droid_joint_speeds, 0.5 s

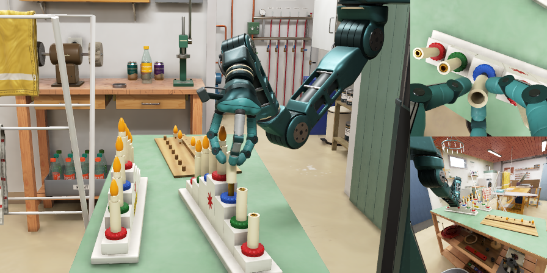R joints -44 45 102 40 -104 145, 397 426 190, 7 24 -97, 21 -95 -22, 20, tips 0 -19 152, 16 9 153, -16 9 153. Torso joints 601. Base. Camera 343 1350 479, 11 -96 -25, -99 -12 1

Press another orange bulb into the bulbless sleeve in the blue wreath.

[0.23, 0.32, 0.13, 0.04, -0.28, 0.19, 0.73, 0.000, -0.017, 0.000, 0.015, 0.009, 0.000, -0.015, 0.009, 0.000, 0.000, 0.000, 0.000, 0.000]
